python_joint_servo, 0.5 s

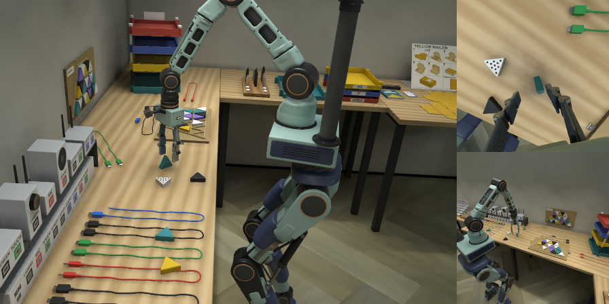R joints 8 40 18 114 -24 29 -31, 470 51 67, 0 0 -100, 85 -53 0, 64. Torso joints 361. Base. Camera -25 1461 788, 17 -89 -43, -97 -22 7
arm.servo_j([0.141, 0.706, 0.308, 1.992, -0.418, 0.500, -0.547])
arm.gripper.move(0.064)
torso.move(0.361)
base.move(0.000, 0.000, 0.000)

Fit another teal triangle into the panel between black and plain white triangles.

arm.servo_j([0.112, 0.737, 0.281, 2.005, -0.435, 0.454, -0.521])
